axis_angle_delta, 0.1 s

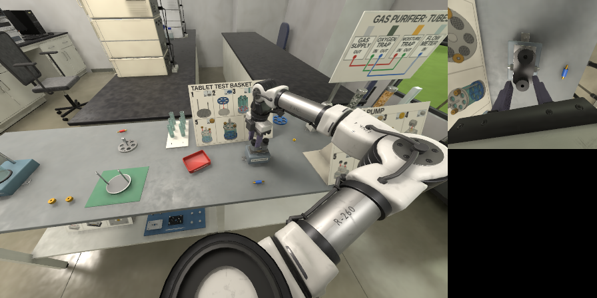R 734 -115 115, 0 1 -100, -89 -46 0, 41. Base. Camera 251 2 558, 70 2 -72, 3 -100 0

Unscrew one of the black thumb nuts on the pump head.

position: 0.0 0.0 0.0; gripper: 0.1
base: 0.0 0.0 0.0
